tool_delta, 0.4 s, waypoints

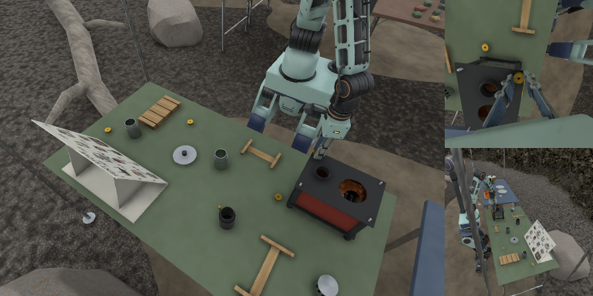R 333 679 503, 0 100 1, 18 -1 98, 26. Base. Camera 866, 0 80 60, 100 0 0

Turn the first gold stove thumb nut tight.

R501501501501501558487 B500500500
